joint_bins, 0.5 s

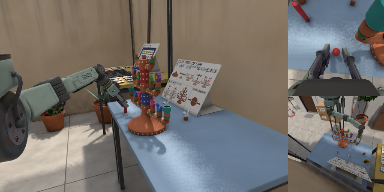R joints -86 82 72 33 83 71 -127, 607 679 58, 56 5 -83, 9 -100 0, 36. Torso joints 616. Base. Camera 386 -325 408, 31 91 -29, 94 -34 -5

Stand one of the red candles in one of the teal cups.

128 128 128 128 128 128 128 19 128 128 128 128
